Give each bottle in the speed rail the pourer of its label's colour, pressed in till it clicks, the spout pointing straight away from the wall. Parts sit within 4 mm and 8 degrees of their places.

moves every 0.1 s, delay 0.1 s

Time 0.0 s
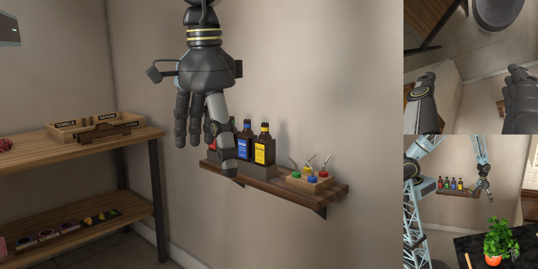C515 R501548400500600500469500595152t500408676i530590678m500590678r470590678e458371407

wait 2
B502500500
B504500500
B506500500
B507500500
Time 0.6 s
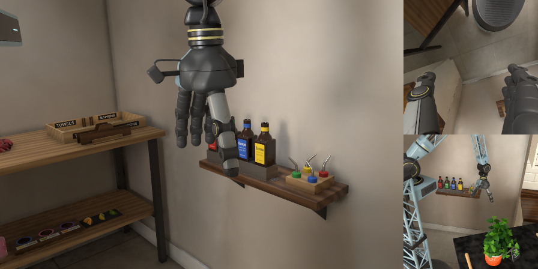C515 R502548400500600500469500595152t500408676i530590678m500590678r470590678e459371407

B508500500
B509500500
B510500500
B511500500
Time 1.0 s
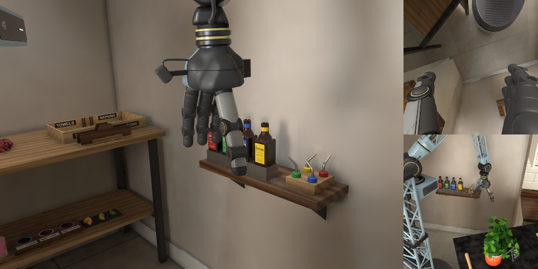C515 R506548401500600500470500595152t500408676i530590678m500590678r470590678e462371408

B511500500
B510500500
B509500500
B507500500
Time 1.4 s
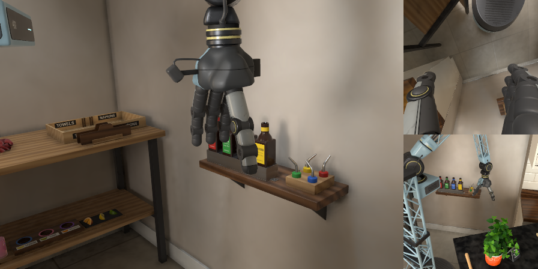C515 R510548402500600500469500595152t500408676i530590678m500590678r470590678e466371409

B506500500
B504500500
B503500500
hold
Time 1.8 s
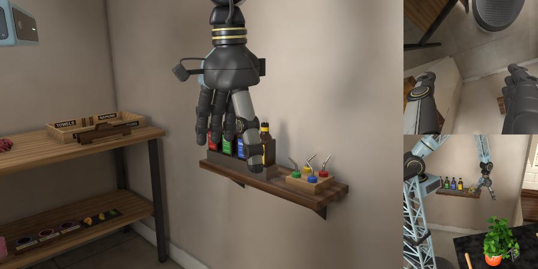C515 R512548403500600500470500595152t500408676i530590678m500590678r470590678e469371410

hold
hold
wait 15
B500500501
B500500504
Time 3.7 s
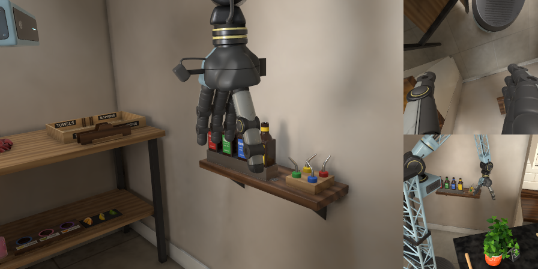C515 R512548403500600500469500595152t500408676i530590678m500590678r470590678e469371410

B500500506
hold
hold
hold
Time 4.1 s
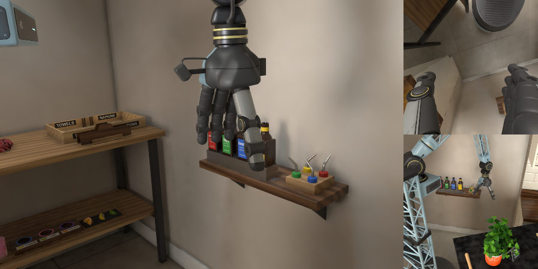C515 R512548405500600500468500595152t500408676i530590678m500590678r470590678e469371411

hold
hold
hold
hold
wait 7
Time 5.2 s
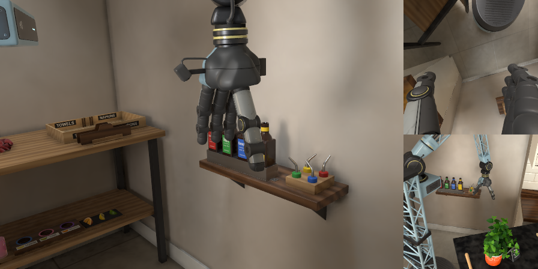C515 R512548405500600500468500595152t500408676i530590678m500590678r470590678e469371411

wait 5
R500504500e500504500
R500510500e500510500
R500516500e500517500
R500521500e501521500
R500526500e503525499
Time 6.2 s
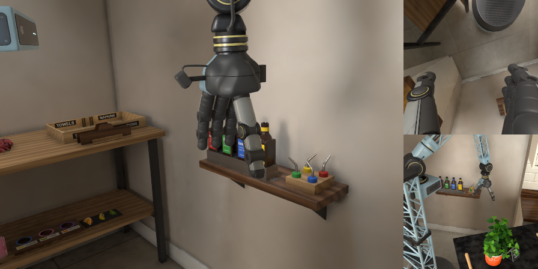C515 R513552405500600500468500595152t500408676i530590678m500590678r470590678e470375411

R500526500e503525500
R500523500e501522500
R500520500e500520500
R499519500e499519500
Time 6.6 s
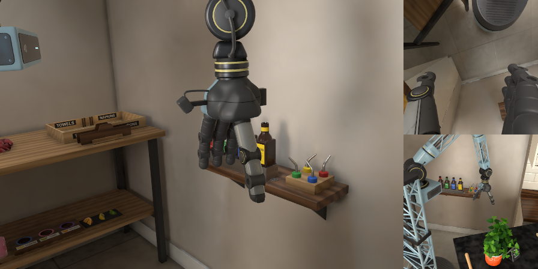C515 R513563405500600500468500595152t500408676i530590678m500590678r470590678e471385411

R500520500e499520500
R500521500e499521500
R500521500e499521500
R499521500e499521500
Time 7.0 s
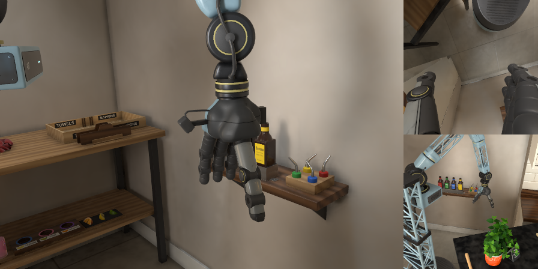C515 R513571405500600500468500595152t500408676i530590678m500590678r470590678e471394411

R500522500e500522500
R500522500e500522500
R500521500e500521500
R500520500e500520500
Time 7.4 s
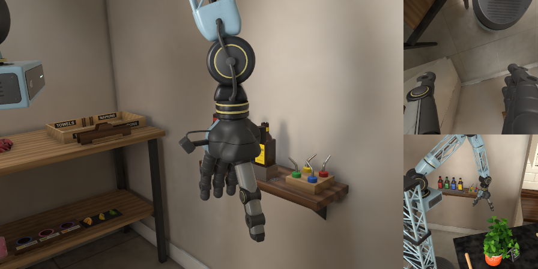C515 R513581405500600500468500595152t500408676i530590678m500590678r470590678e470403411

R500519500e500520500
R500518500e498518501
R500513500e496515501
R500507500e496508501
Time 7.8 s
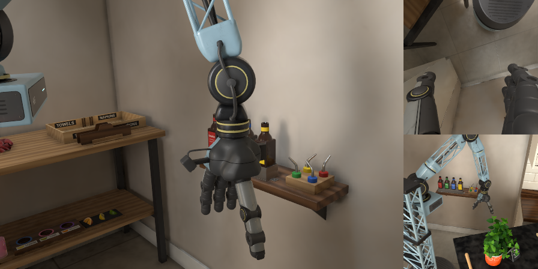C515 R513589405500600500468500595152t500408676i530590678m500590678r470590678e470412411

Re499502500
hold
hold
hold
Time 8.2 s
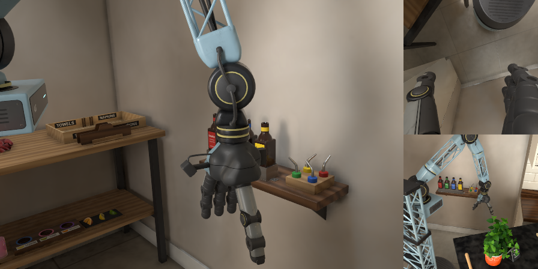C515 R513590405500600500468500595152t500408676i530590678m500590678r470590678e469414411

hold
Ri500503499r500503499
Ri500513494r500513494
Ri500520490r500520490
Ri500528482r500528482
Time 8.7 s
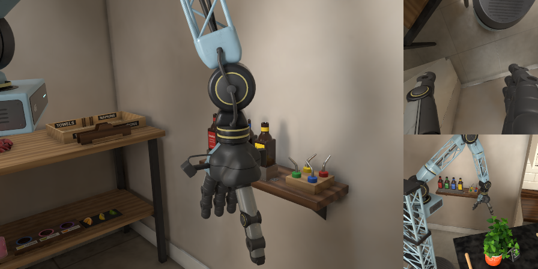C515 R513590405500600500468500595152t500408676i530594677m500590678r470594677e470414411

Ri500522485r500522485
Ri500515489r500515489
Ri500508494r500508494
hold
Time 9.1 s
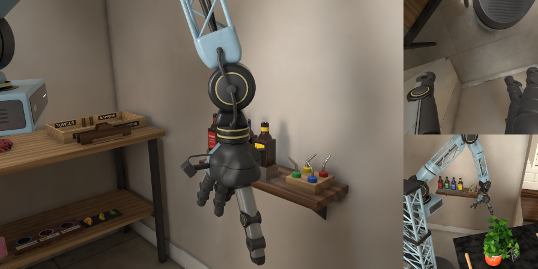C515 R513590405500600500468500595152t500407676i530622660m500590678r470622660e470414411

Rt500496498i500502497m500498500r500502497
Rt500500497i500502498m500495500r500502498
Rt500504501m500478506
Rt500526508m500473506
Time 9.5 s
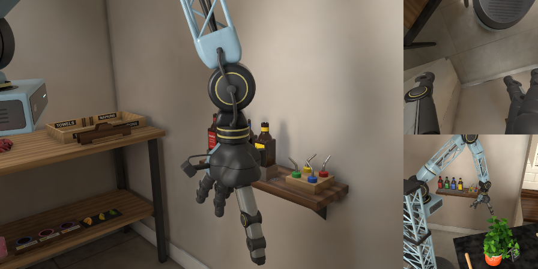C515 R513590405500600500468500595152t500407675i530626656m500586679r470626656e470414411

Rt500531509m500473505
Rm500475502
Rt500519503m500480500
Rt500513501m500484499
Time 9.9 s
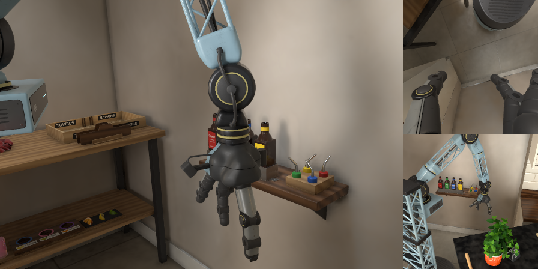C515 R513591405500600500468500595097t500434683i530626655m500554684r470626655e470414411

Rt500512499m500488498
Rt500513498m500490497
Rt500515497m500492497
Rt500516495m500492496
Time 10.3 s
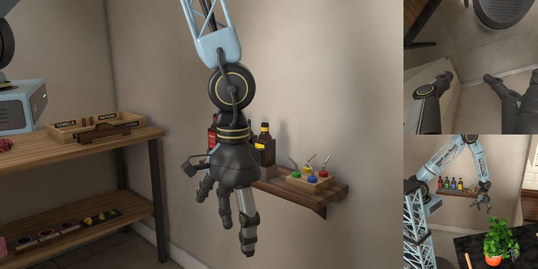C515 R513591405500600500468500595067t500448683i530626655m500538682r470626655e470414411

Rt500516494m500493497
Rt500516495i500498501m500492498r500498501
R503498507t500507497m500498499
R510495517i500499501r500499501
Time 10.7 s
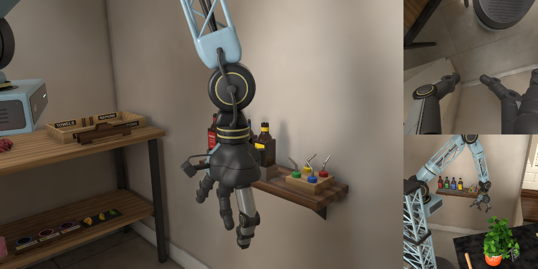C515 R513590405500600500469500595040t500466677i530625656m500530679r470625656e470414411

R519490531500499499500
R526487543500498498500
R531484551
R533483555501499498500
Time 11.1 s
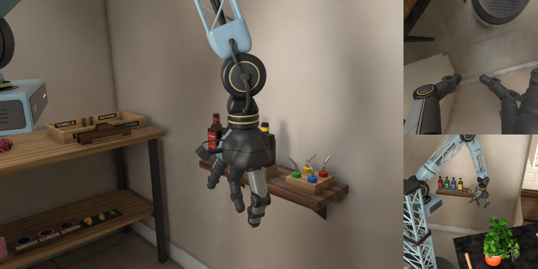C515 R521586419501600500467500594040t500467676i530625657m500530678r470625657e470412419

R534482556501498498500
R534481555501498498500
R534481555501498498500
R534481555
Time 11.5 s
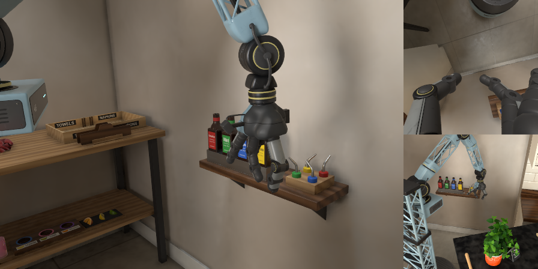C515 R535578443504600501465500594040t500467676i530625657m500530678r470625657e471411433

R533481554501498498500e502503532
R533481554
R533480555501498498500
R534480555501498498500
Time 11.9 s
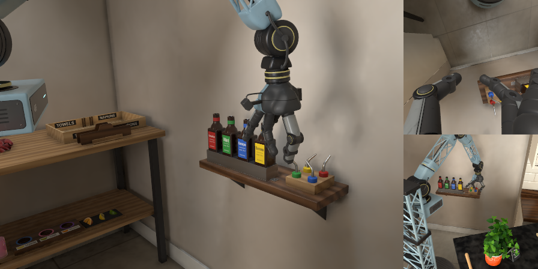C515 R549570466506600502463500593040t500467676i530625657m500530678r470625657e472412447

R533481554501498498500
R533482554500498498500
R534483555500497498500
R534486556501497498500
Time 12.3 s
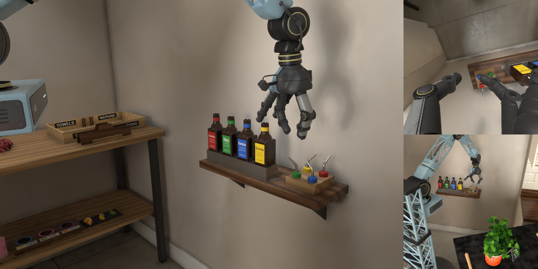C515 R563562489508600503460500592040t500467676i530625657m500530678r470625657e474417458

R535491556502496498500
R535497556502494497500
R533507554502493496500
R530517549502492496500
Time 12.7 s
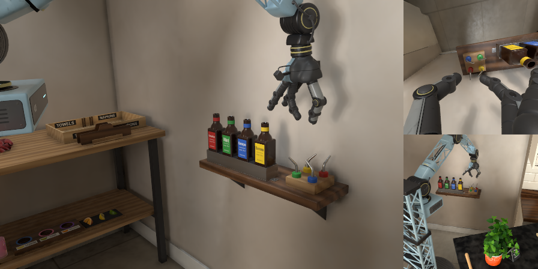C515 R577559513510599505454500589040t500467676i530625657m500530678r470625657e479428468

R523524536501492497500
R515525521501494497500
R506517509
R501507502
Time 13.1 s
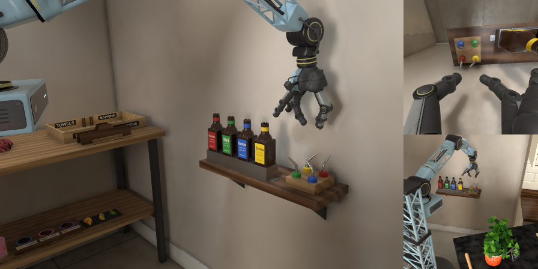C515 R585568527512599507445500584040t500467676i530625657m500530678r470625657e486443476

R500501499501499499500
hold
hold
R501501501
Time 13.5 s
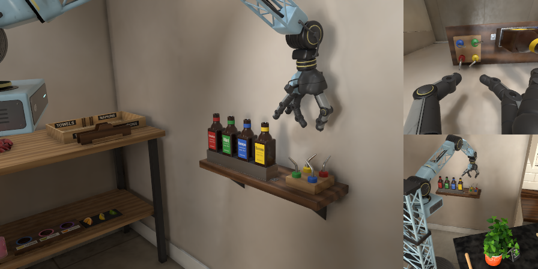C515 R586569527513599508445500583040t500467676i530625657m500530678r470625657e486444476

R504510504
R506522507
R505534508500501500500
R502539507e507527511
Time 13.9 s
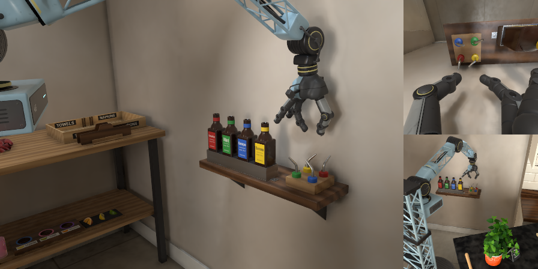C515 R587575529513599508445500583040t500467676i530625657m500530678r470625657e488449477

R500541505e506527510
R499541505e506527508
R498542505e506528507
R498541505
